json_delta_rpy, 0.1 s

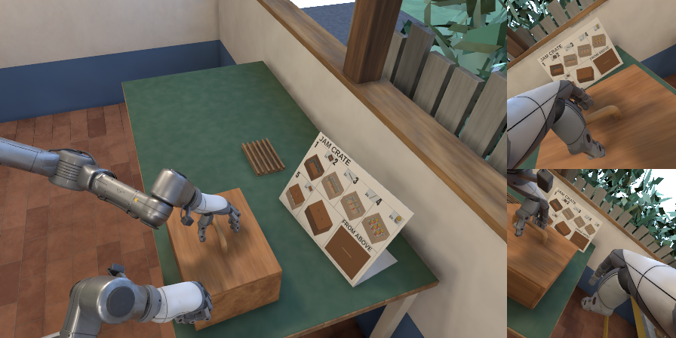R 595 -246 252, 14 0 -99, 99 0 14, 16, tips 15 28 135, 16 73 136, 7 47 80, -11 43 71. L 727 -7 187, -1 -9 -100, -99 -12 2, 80, tips 11 -3 134, 25 -99 136, 7 -98 137, -11 -100 132. Base. Camera 557 -644 1046, 29 67 -68, 93 -37 2

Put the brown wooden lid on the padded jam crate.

{"right": {"position": {"x": -1.7, "y": -1.3, "z": -0.1}, "grip": 0.29, "thumb": {"thumb_x": -1.5, "thumb_y": -3.9, "thumb_z": 0.0}, "index": {"index_x": 0.1, "index_y": 3.0, "index_z": 0.0}}, "left": {"position": {"x": -1.0, "y": 1.9, "z": 14.6}, "grip": 0.95, "thumb": {"thumb_x": -0.6, "thumb_y": 3.5, "thumb_z": 1.0}, "index": {"index_x": 0.0, "index_y": -2.9, "index_z": 1.0}, "middle": {"middle_x": 0.0, "middle_y": -3.1, "middle_z": 0.1}, "ring": {"ring_x": 0.0, "ring_y": -3.5, "ring_z": 0.0}}}
